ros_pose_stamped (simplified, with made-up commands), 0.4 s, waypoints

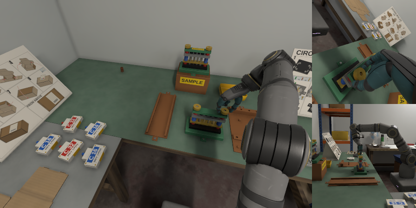R 469 12 935, -1 0 -100, -25 97 0, 21, tips 13 16 105, 13 62 106, 5 37 63. Base. Camera 20 178 1345, 71 17 -69, 23 -97 0
pose: {position: {x: 0.4688, y: 0.0121, z: 0.9352}, orientation: {x: 0.126, y: -0.992, z: -0.001, w: 0.003}}
gripper: {position: 0.0209}
thumb: {thumb_x: 0.0127, thumb_y: 0.0158, thumb_z: 0.1049}
index: {index_x: 0.0131, index_y: 0.0620, index_z: 0.1056}
middle: {middle_x: 0.0051, middle_y: 0.0367, middle_z: 0.0625}
base: {forward: 0.0000, left: 0.0000, turn_left: 0.000}

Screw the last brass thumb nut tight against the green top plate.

pose: {position: {x: 0.4682, y: 0.0125, z: 0.9352}, orientation: {x: 0.112, y: -0.994, z: 0.000, w: 0.003}}
gripper: {position: 0.0114}
thumb: {thumb_x: 0.0127, thumb_y: 0.0228, thumb_z: 0.1049}
index: {index_x: 0.0132, index_y: 0.0560, index_z: 0.1056}
middle: {middle_x: 0.0051, middle_y: 0.0368, middle_z: 0.0623}
